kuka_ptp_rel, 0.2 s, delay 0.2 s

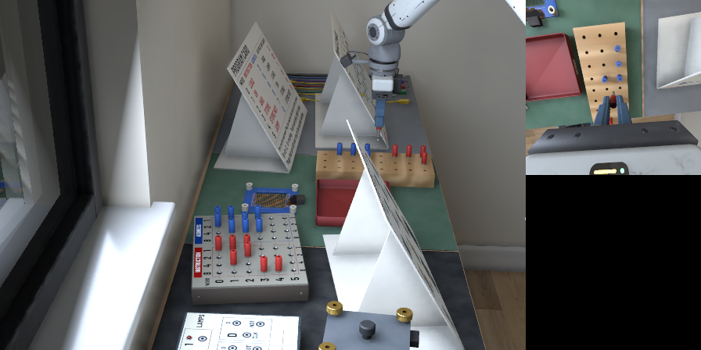R joints 57 47 86 0 46 -51, 392 -521 137, 1 -1 -100, -12 -99 1, 12. Torso joints 512. Base. Camera 703 1344 880, -1 -90 -43, -100 2 0

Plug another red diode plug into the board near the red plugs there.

PTP_REL {A1 -4.27, A2 -1.61, A3 2.50, A4 0.12, A5 -0.66, A6 4.68}
GRIP(0.0)
